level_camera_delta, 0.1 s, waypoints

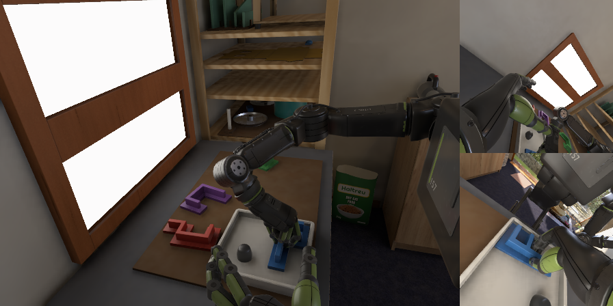R 95 528 537, 6 100 -3, 94 -6 -34, 8, tips 15 35 124, 23 57 125, 6 57 125, -10 43 56, -22 42 51. L 25 287 266, -6 4 100, 100 8 6, 96, tips 15 12 123, 21 -106 124, 4 -106 125, -13 -107 122, -28 -104 102. Base. Camera 570, -3 46 89, 100 6 0

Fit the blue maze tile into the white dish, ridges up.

R501502501500501500492t500501500i500500500m500500500r500499500l501499500 L499500500500500500500 B500500500
